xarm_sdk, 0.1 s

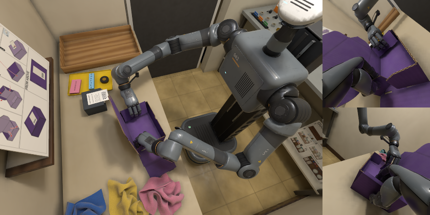R 598 -107 41, -3 22 -97, -14 97 22, 31, tips 17 26 123, 26 74 124, 6 75 124, -15 75 121. L 607 101 55, 31 -6 -95, -47 86 -21, 0, tips 16 -40 122, 24 -53 125, 6 -54 124, -13 -55 121. Base. Camera 617 345 857, -17 -46 -87, -96 29 4
right.set_servo_cartesian([598.1, -106.7, 41.0, 167.1, -0.1, -171.9])
right.set_gripper_position(278)
right.move_thumb(17.2, 26.4, 122.5)
right.move_index(26.0, 73.6, 124.3)
right.move_middle(5.6, 75.0, 124.5)
right.move_ring(-15.0, 74.6, 121.4)
left.set_servo_cartesian([606.7, 101.2, 55.0, -167.7, 13.6, -148.4])
left.set_gripper_position(0)
left.move_thumb(15.6, -40.3, 122.1)
left.move_index(24.0, -52.9, 125.5)
left.move_middle(5.6, -54.1, 124.1)
left.move_ring(-13.2, -54.7, 121.2)
base.move(0.0, 0.0, 0.0)

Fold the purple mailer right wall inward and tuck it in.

right.set_servo_cartesian([599.4, -107.9, 40.6, 166.4, 0.0, -172.3])
right.set_gripper_position(132)
right.move_thumb(17.3, 31.5, 121.7)
right.move_index(26.0, 67.9, 123.3)
right.move_middle(5.6, 72.1, 123.7)
right.move_ring(-15.1, 72.8, 120.4)
left.set_servo_cartesian([608.0, 102.7, 52.7, -167.7, 13.7, -148.2])
left.move_thumb(20.3, -66.6, 109.9)
left.move_index(22.0, -33.0, 116.4)
left.move_middle(5.6, -44.7, 119.4)
left.move_ring(-12.3, -47.2, 117.6)
base.move(-0.1, 0.0, 0.0)
